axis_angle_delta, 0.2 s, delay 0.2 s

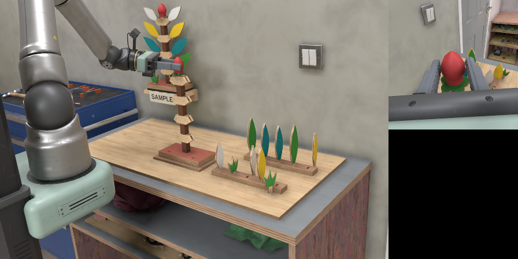R 516 25 331, 51 -85 -16, -86 -52 0, 38. Base. Camera -467 -902 593, 70 63 -33, 65 -76 -8

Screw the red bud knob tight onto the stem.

position: 0.0 0.1 -0.2; rotation: 0.73 0.51 0.46 1.1; gripper: 4.8
base: 0.0 0.0 0.0
